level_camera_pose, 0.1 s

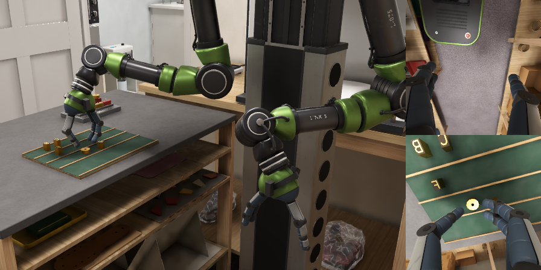R -346 480 1218, 2 100 3, 70 -4 72, 33, tips 0 -26 145, 12 25 146, -12 25 146. L 162 548 845, 0 100 0, 73 0 -68, 126, tips 0 75 145, 12 -74 147, -12 -74 147. Base. Camera 533, 0 36 93, 100 0 0
R414620554502600503570496572033t500500500i500500500m500500500 L541637461500600500573500432126t500500500i500500500m500500500 B500500500

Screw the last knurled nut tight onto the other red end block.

R413623555503600502570496571033m500500501
